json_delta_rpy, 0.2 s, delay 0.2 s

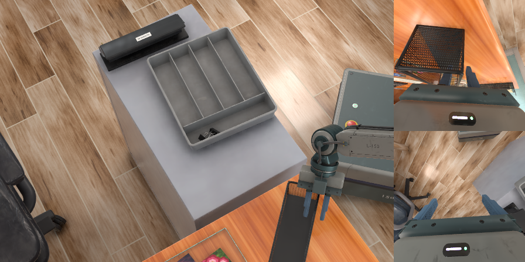R 600 -239 240, 0 0 -100, 0 100 0, 110. L 250 661 109, 0 65 -76, -100 0 0, 32. Camera 235 1351 1723, 21 -46 -86, -96 -27 -8

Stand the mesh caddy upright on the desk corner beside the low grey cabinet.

{"left": {"position": {"x": -0.1, "y": -24.6, "z": 28.7}}}
